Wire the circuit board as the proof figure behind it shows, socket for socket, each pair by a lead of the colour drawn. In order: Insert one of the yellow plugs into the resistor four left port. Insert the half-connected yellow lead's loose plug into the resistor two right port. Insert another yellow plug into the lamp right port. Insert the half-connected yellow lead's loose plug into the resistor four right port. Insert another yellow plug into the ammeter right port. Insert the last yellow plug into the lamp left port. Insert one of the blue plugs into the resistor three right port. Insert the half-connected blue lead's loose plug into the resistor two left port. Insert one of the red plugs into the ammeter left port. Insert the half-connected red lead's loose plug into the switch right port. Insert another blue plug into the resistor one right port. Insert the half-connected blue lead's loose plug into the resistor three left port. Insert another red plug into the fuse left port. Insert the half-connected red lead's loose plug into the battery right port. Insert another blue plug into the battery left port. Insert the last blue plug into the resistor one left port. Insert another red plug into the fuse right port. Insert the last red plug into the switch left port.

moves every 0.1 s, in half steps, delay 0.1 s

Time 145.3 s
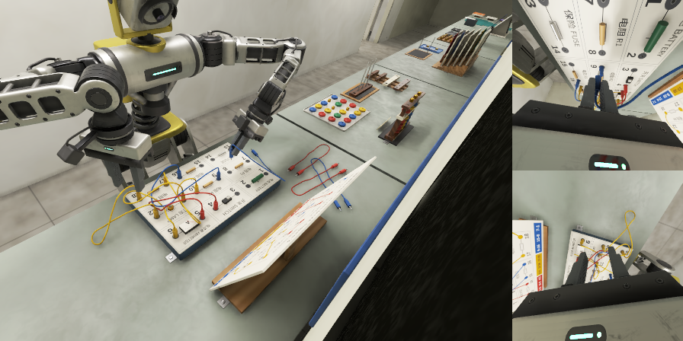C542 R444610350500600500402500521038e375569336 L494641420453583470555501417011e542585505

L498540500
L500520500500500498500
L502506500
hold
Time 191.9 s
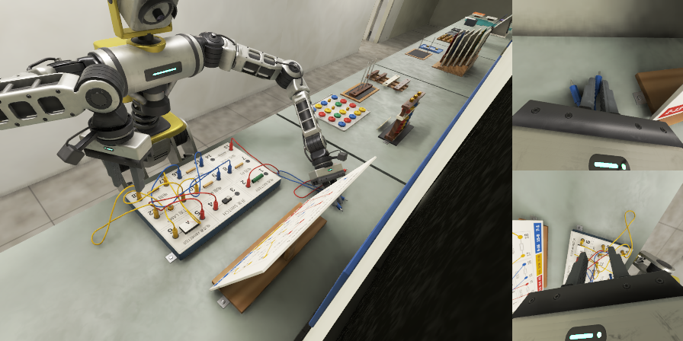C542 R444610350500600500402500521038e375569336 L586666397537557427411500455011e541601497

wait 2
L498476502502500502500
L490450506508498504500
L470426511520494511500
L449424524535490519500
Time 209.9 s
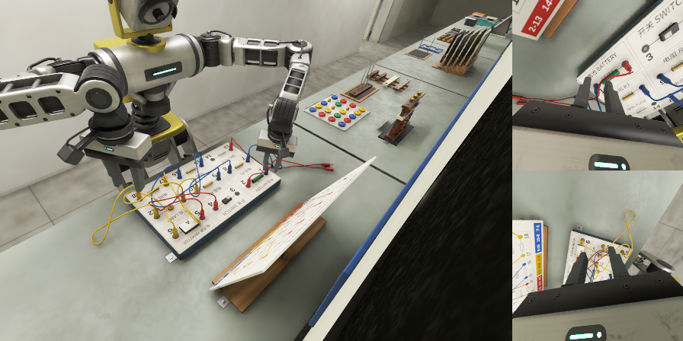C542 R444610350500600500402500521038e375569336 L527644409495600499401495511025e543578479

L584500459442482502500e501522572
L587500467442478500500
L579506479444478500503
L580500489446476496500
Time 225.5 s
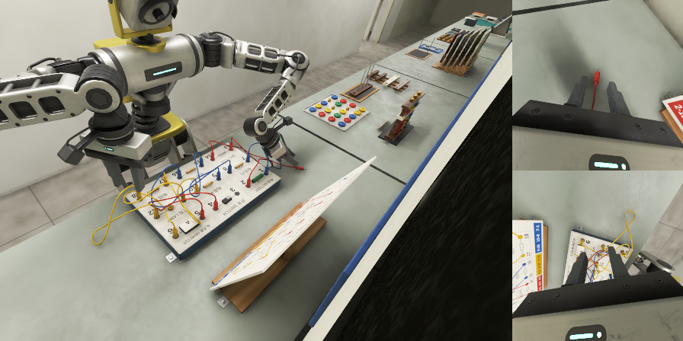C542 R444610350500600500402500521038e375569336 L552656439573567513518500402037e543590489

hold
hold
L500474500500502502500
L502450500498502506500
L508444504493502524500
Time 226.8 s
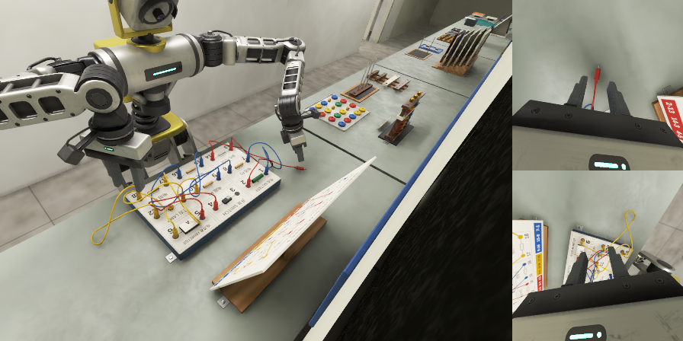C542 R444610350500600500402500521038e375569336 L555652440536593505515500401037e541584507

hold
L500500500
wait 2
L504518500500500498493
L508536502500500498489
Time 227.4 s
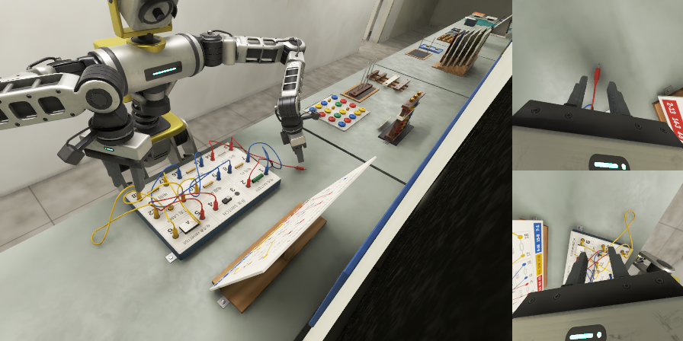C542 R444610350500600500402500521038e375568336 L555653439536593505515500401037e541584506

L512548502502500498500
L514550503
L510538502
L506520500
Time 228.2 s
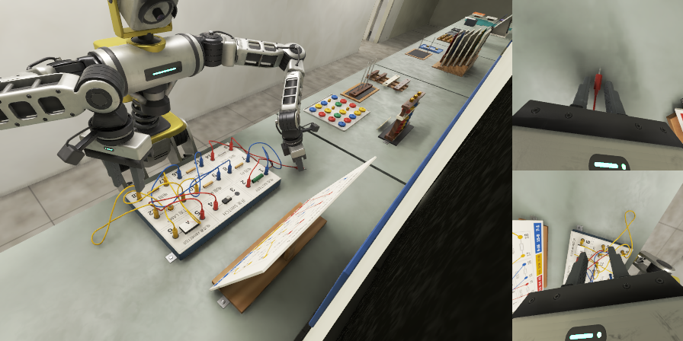C542 R444610350500600500402500521038e375568336 L558665440537593506515500401026e542589504

hold
hold
hold
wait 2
L500500500500500500515
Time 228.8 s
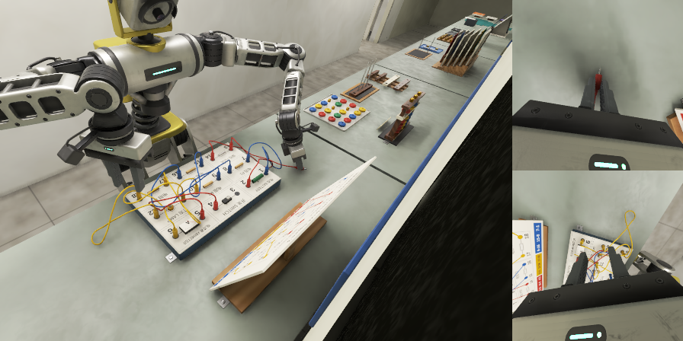C542 R444610350500600500402500521038e375568336 L558665440537593506515500401011e542589504

hold
hold
hold
L500500500500500494500
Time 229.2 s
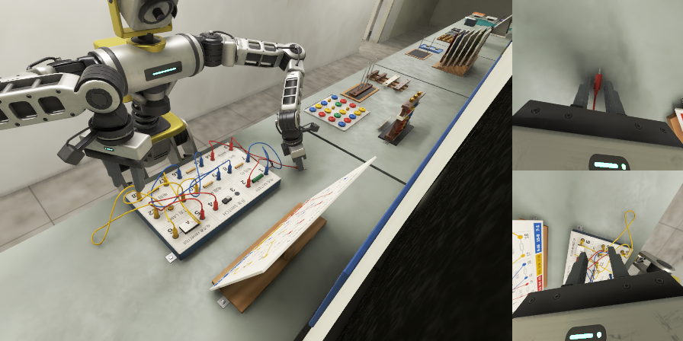C542 R444610350500600500402500521038e375568336 L558665440537593506515500401026e542589504

L500500500501500486500
L502502500503500478500
L502504500505500472500
L502504500503500474500
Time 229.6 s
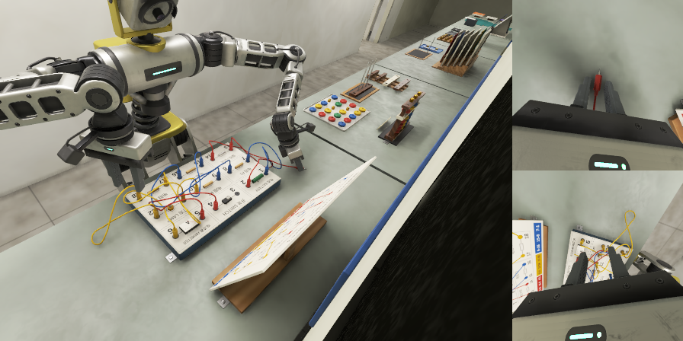C542 R444610350500600500402500521038e375568336 L559665440548587507515500401026e542589503

L500502498501500480500e503504480
L500500500500500488500
hold
hold
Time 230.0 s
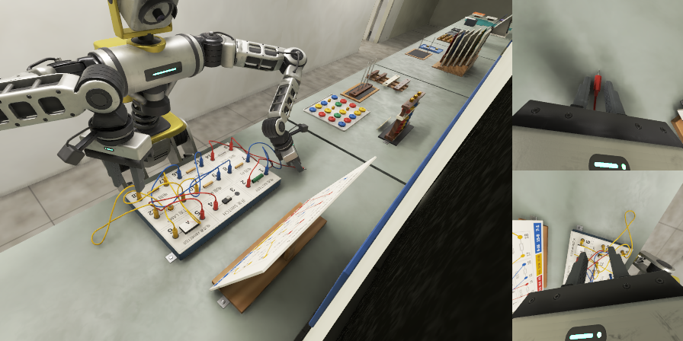C542 R444610350500600500402500521038e375569336 L559665440559580508515499401026e543591499

hold
L500500500500500500474
hold
hold
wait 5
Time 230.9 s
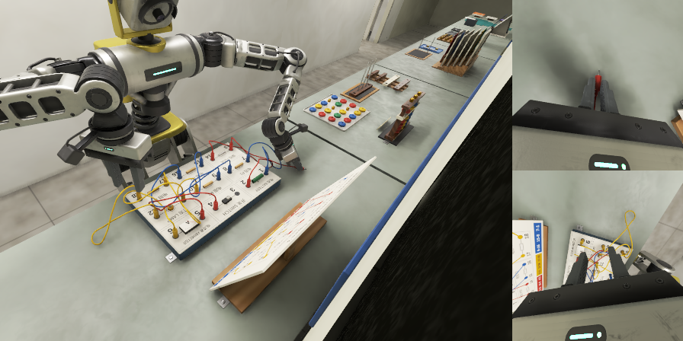C542 R444610350500600500402500521038e375569336 L559665440559580508515499401011e543591499

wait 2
L498482500500504500500
L494462498500506500500
L486440497500512502500
L478428495500518504500
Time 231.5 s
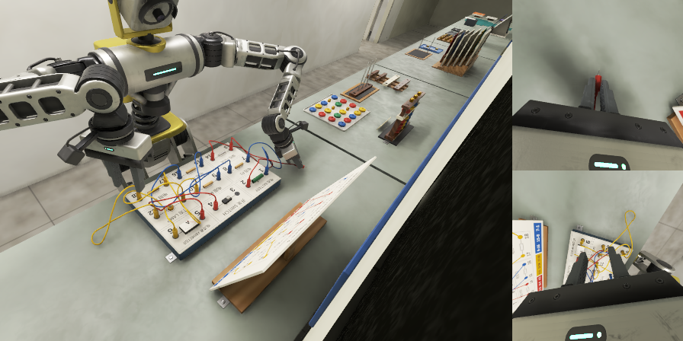C542 R444610350500600500402500521038e375569336 L558661440559580507512499401011e542589501

L470422495500522508500
Re500500500 L464422493502526510500e493462530
L458424490502530512500e491464526
L452428488501532514500e491468524
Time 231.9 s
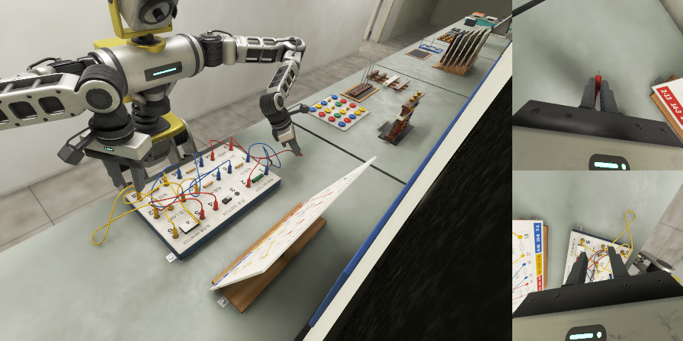C542 R444610350500600500402500521038e375569336 L551643438554584496493500400011e541580509

L446434488503534516500
L441438484505538518500
L433446481509540522500
L429452477511542524500
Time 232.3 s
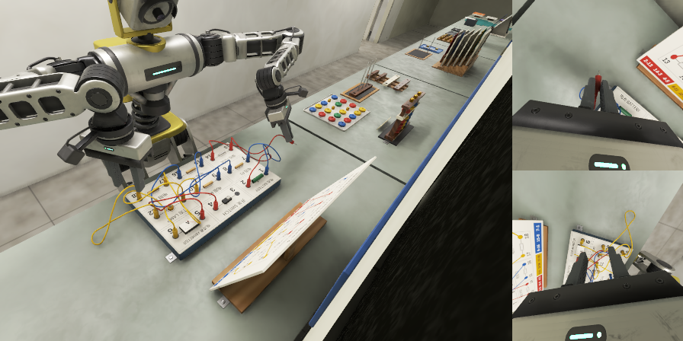C542 R444610350500600500402500521038e375568336 L541631436543589487471500404011e540576511

L423464471513542527500
L421476467515540527500
L425492465517534527500e508476436
L435502466517526523500
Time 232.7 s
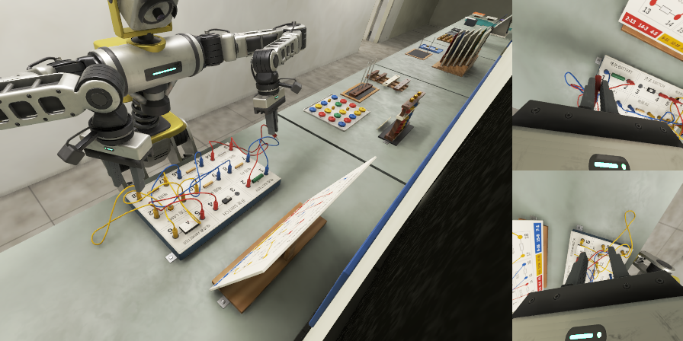C542 R444610350500600500402500521038e375569336 L524622430521597486443500418011e541571504

L457506474511516516500
L478506487506508508500
L492504496502502504500
hold
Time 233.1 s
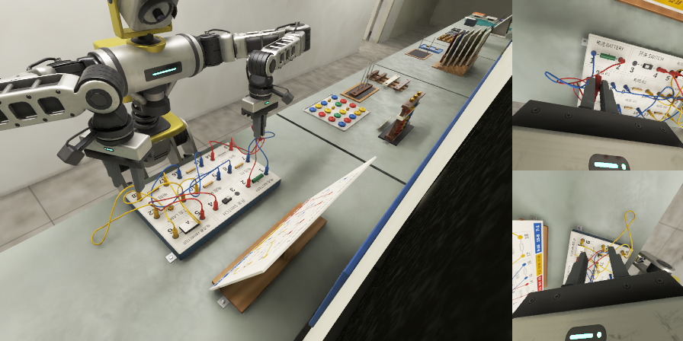C542 R444610350500600500402500521038e375569336 L514623425508599493432500427011e542569493

hold
hold
L494504490508500506500
L485508475515500517500
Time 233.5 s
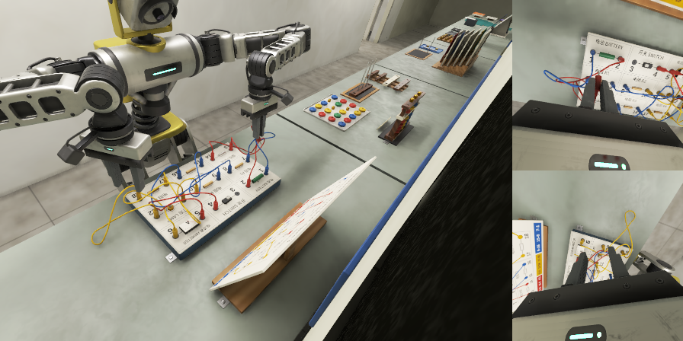C542 R444610350500600500402500521038e375569336 L514623424507600493432500426011e542569493

L476512459525500525500
L470514451529500531500
L470520447531500533500
L472522445529500531500
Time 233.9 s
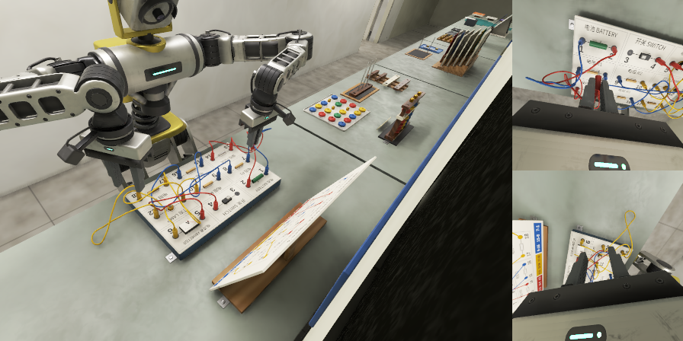C542 R444610350500600499402500521038e375569336 L508627414484598515432500427011e541572474

L474526445527500529500
L476530447525500527500
L482538451521498525500
L486544455519498521500
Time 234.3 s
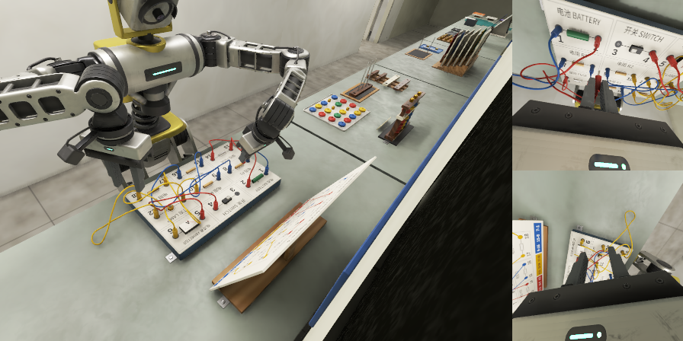C542 R444610350500600499402500521038e375569336 L503632404467589532432500427011e537577459

L491552464515500517500
L495558470510500512500
L499560480506500506500
L500554488504500502500
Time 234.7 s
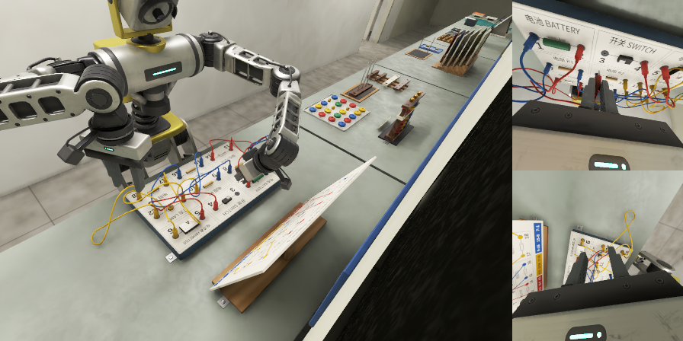C542 R444610350500600499402500521038e375569336 L502644397456581540432500427011e531587447

L500538492
L502520496
L502508498
hold
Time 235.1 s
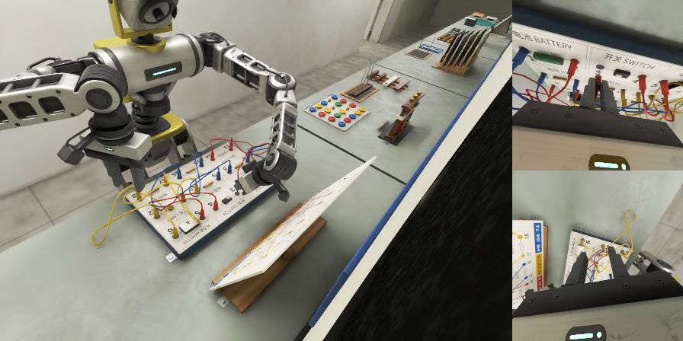C542 R444610350500600500402500521038e375569336 L502651395456580541432501427011e528592443

L500500500
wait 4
L498502500
L498504500
L498508502
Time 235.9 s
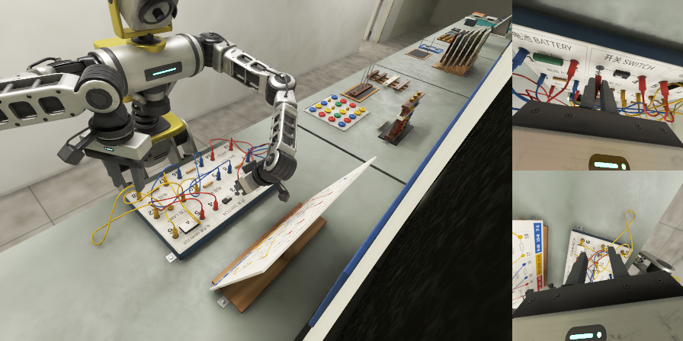C542 R444610350500600500402500521038e375569336 L502651395456580541432501427011e528592443

L500510500
L500510500
L500510500
L500512500
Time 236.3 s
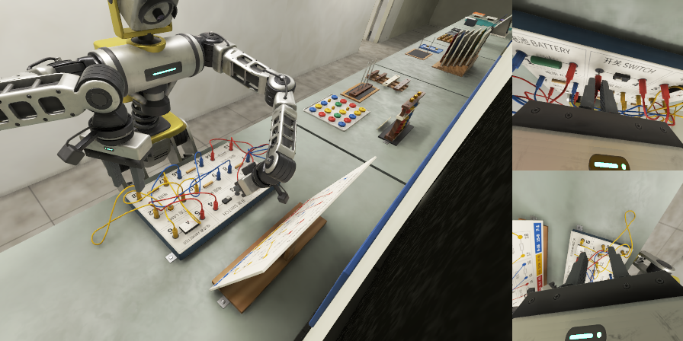C542 R444610350500600500402500521038e375569336 L502653395456580541432501427011e527593443

L500512500
L500514500
L500514500
L500516500500500500500
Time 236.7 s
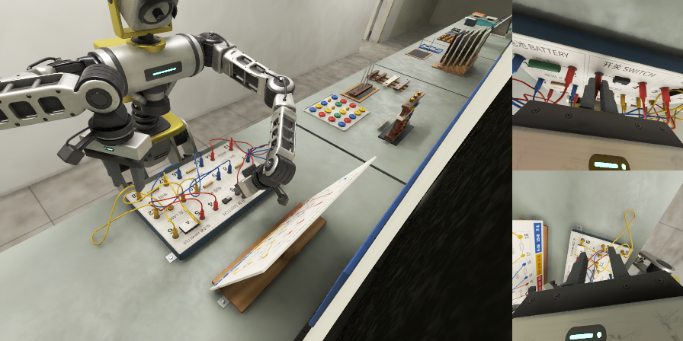C542 R444610350500600500402500521038e375569336 L502654395456580541432500427011e527594443

L500518502
L498520502
L498522502
L498524502
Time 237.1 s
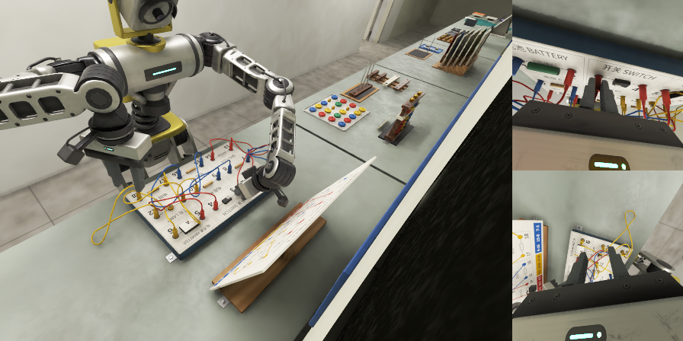C542 R444610350500600499402500521038e375569336 L502656395455579542432500427011e527595443

L498526502
hold
L500500500
hold
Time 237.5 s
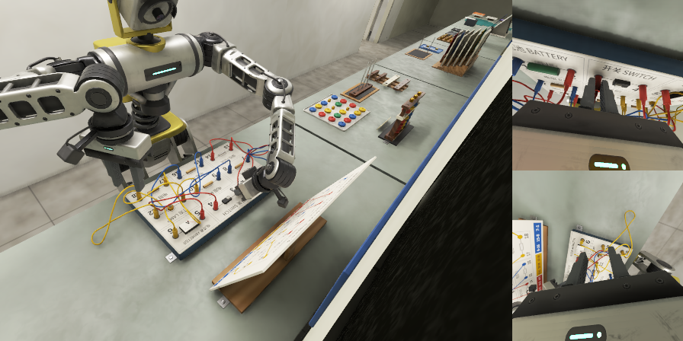C542 R444610350500600499402500521038e375569336 L502656395455579542432500427011e526595442

L500500500498500500500
hold
L500500500500500500500
hold
L498500500500500500514
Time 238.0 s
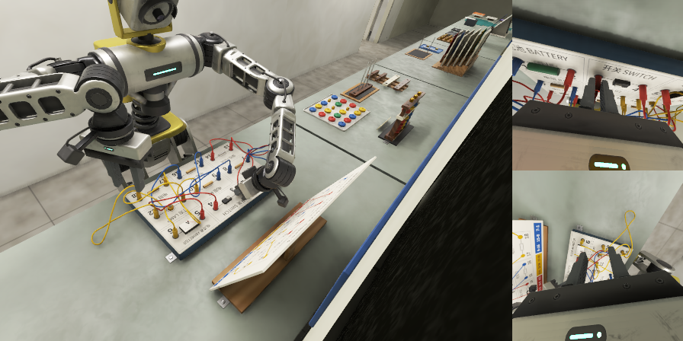C542 R444610350500600500402500521038e375569336 L502656395456579541432500427011e527595443

hold
hold
hold
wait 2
L508478492
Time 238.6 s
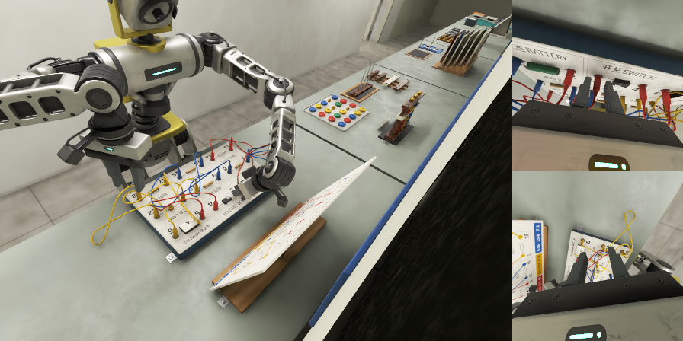C542 R444610350500600500402500521038e375569336 L502656395455579541432500427025e527595443

L519450485500498498500
L529418487498494494500
L534400501496488488500
L541396528493478480500
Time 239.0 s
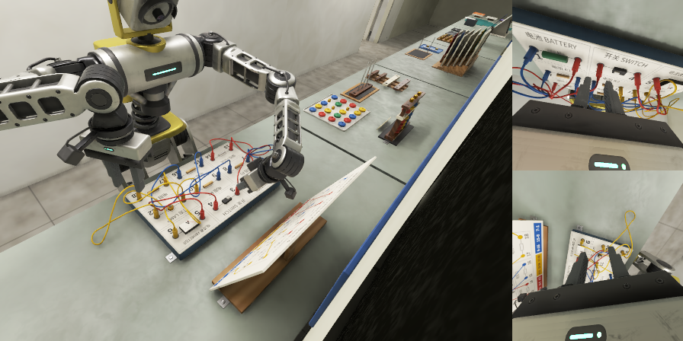C542 R444610350500600500402500521038e375569336 L506643393457581539434501425025e527590442

L544406554491466474500
L545414572489456472500
L545420578491452470504
L543426582493452470500
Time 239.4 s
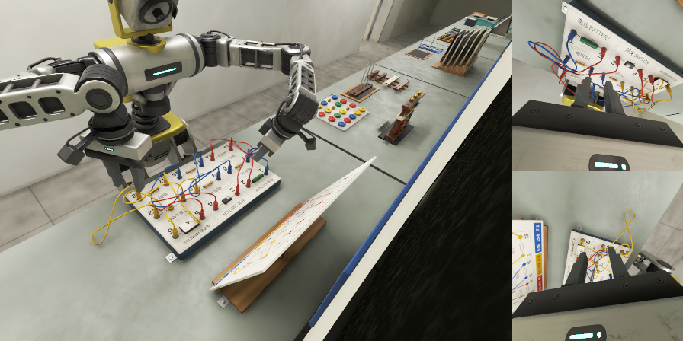C542 R444610350500600500402500521038e375569336 L515623405466591522457506410028e538575461

L543430586493450472503
L545430588493450472500
L545430590495450472503
L543432588497450472500
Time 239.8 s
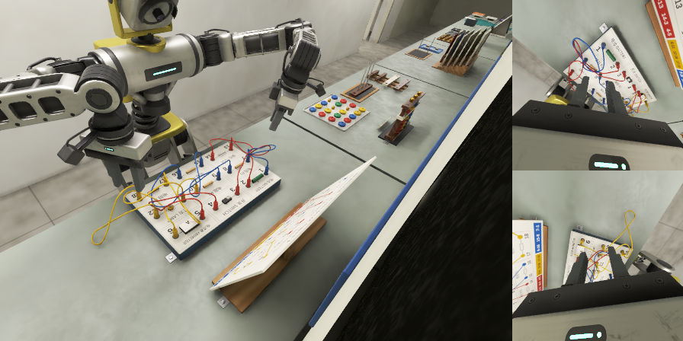C542 R444610350500600500402500521038e375569336 L526606426483598506499505400035e541563494

L541436584497454474503e481480591
L533448569499462480500e481486571
L524460553499472486500e484492549
L515476531500484490500
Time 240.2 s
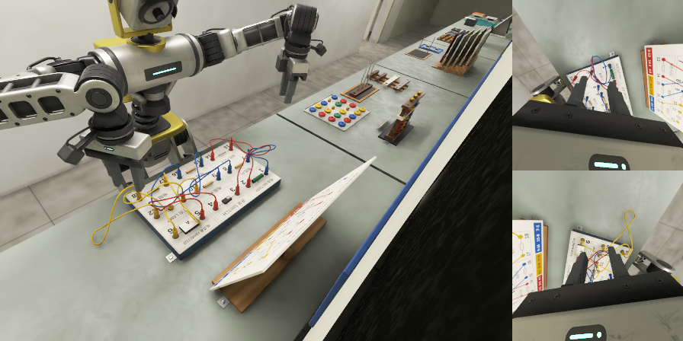C542 R444610350500600500402500521038e375569336 L532595440497600500526501404038e538561507

L507488514500492494500
L504496504
hold
hold
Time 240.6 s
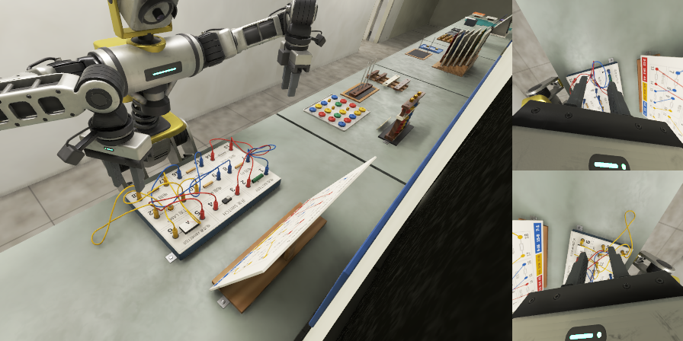C542 R444610350500600500402500521038e375569336 L534593443501600500532500405038e536560511

hold
hold
hold
hold
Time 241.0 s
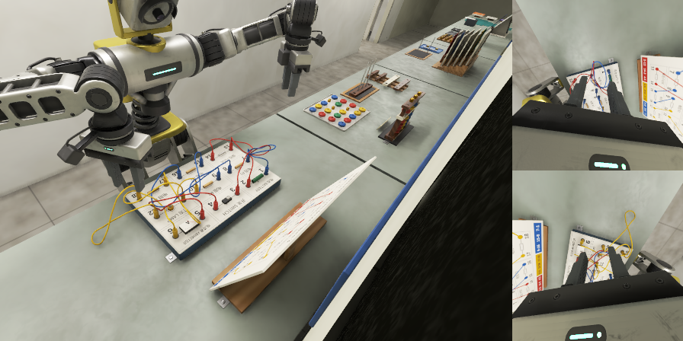C542 R444610350500600500402500521038e375569336 L534593443501600500532500405038e536560511

hold
hold
hold
hold
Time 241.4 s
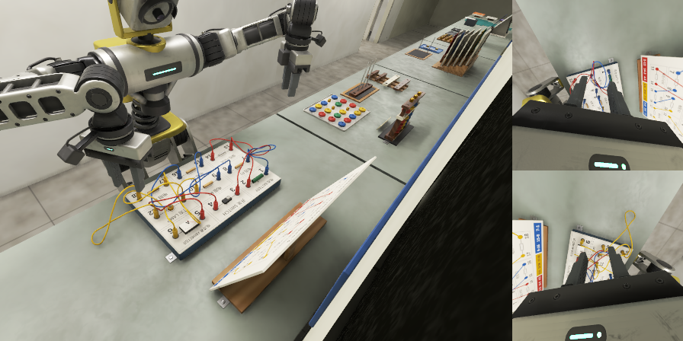C542 R444610350500600500402500521038e375569336 L534593443501600500532500405038e536560511

done
